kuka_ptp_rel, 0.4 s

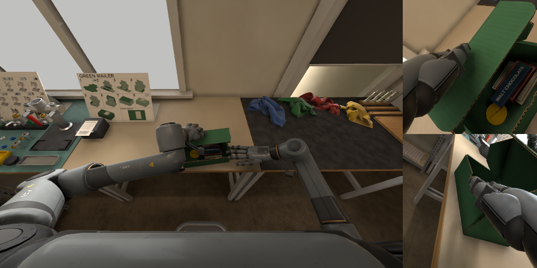R joints -10 32 3 98 -99 77 98, 415 -217 864, 7 21 -98, 26 94 22, 28, tips 58 103 74, 33 143 97, 6 153 101, -22 144 97. L joints 31 47 -59 136 18 -84 64, 442 39 976, 0 0 -100, -96 29 0, 25, tips 58 -103 74, 33 -137 103, 6 -153 101, -22 -145 97. Torso joints 720. Base. Head 0 52. Camera 125 0 1468, 62 0 -79, 0 -100 0

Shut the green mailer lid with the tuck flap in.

R: PTP_REL {A1 12.35, A2 4.01, A3 0.26, A4 -13.51, A5 3.90, A6 7.78, A7 -5.95}
R: GRIP(28.2)
L: PTP_REL {A1 0.60, A2 -0.06, A3 0.41, A4 -0.43, A5 1.03, A6 -0.02, A7 -0.73}
L: GRIP(24.8)
L: SET_index({index_x 0.4, index_y -1.0, index_z -1.4})
